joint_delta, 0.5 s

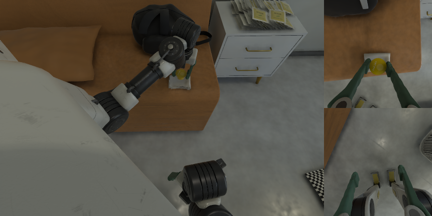R joints 43 -1 -54 113 0 -114 55, 352 18 469, -2 0 -100, 0 -100 0, 124. L joints 66 8 -7 91 15 -104 20, 700 351 519, 17 10 -98, 50 -87 0, 46. Torso joints 153. Camera 259 47 1110, 36 35 -86, 69 -72 0

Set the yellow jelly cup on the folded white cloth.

L491494505480500530497495
